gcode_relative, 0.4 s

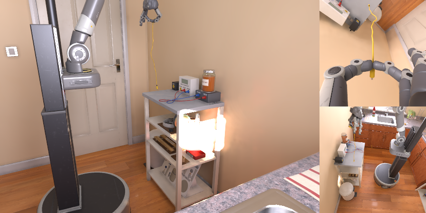R 624 334 1415, 27 38 -88, -77 64 4, 0, tips 0 -11 158, 30 94 177, 0 10 160, -30 94 177. Base. Camera 68 -1358 1292, 32 90 -30, 94 -34 -1

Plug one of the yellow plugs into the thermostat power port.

G4 P0
